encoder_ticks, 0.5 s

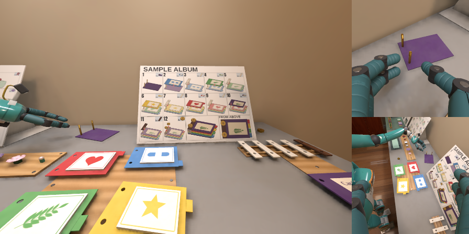R joints 47 75 42 119 -51 98 -87, 281 -267 455, 39 77 -50, 90 -42 6, 126, tips 0 -75 146, 12 74 147, -12 74 147. L joints 57 41 -14 54 91 -65 30, 686 248 65, 48 -68 -55, -82 -58 1, 32, tips 0 26 146, 12 -23 147, -12 -23 147. Torso joints 474. Base. Head -17 17. Camera 198 -27 211, 91 -27 -30, -29 -96 0
2584,2906,2522,3398,1469,3158,1057,126,0,-75,146,12,74,147,-12,74,147,2696,2515,1890,2662,3083,1306,2392,32,0,26,146,12,-23,147,-12,-23,147,474,0,0,2048,1860,2245

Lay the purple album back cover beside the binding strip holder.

2584,2905,2522,3398,1470,3158,1057,126,0,-75,146,12,74,147,-12,74,147,2703,2504,1888,2640,3079,1312,2382,30,0,23,146,12,-22,147,-12,-22,147,474,0,0,2048,1860,2245
